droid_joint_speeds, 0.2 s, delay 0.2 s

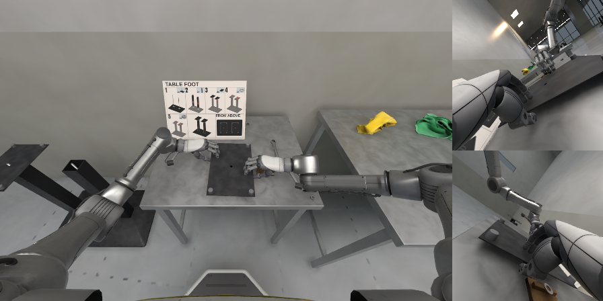R joints 48 58 -91 96 16 27 36, 552 -111 779, 11 56 -82, 16 80 57, 32, tips 15 27 134, 25 75 135, 7 75 136, -11 75 132. L joints 32 25 -22 79 100 -64 -70, 647 66 779, 7 -57 -82, -10 81 -57, 32, tips 15 -27 134, 25 -75 135, 7 -75 135, -12 -75 131. Torso joints 706. Base. Head 0 48. Camera 134 -1 1403, 67 0 -75, 0 -100 0

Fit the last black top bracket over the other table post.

[0.00, -0.01, 0.00, -0.01, 0.00, 0.00, 0.00, 0.69, 0.000, 0.000, 0.000, 0.000, -0.006, -0.001, 0.000, -0.010, 0.000, 0.000, -0.010, 0.000, 0.00, 0.00, 0.00, 0.01, -0.01, 0.01, 0.01, 0.69, 0.000, 0.000, 0.000, 0.000, 0.006, 0.000, 0.000, 0.000, 0.000, 0.000, 0.008, -0.003, 0.000, 0.000, 0.000, 0.00, 0.00, 0.00]
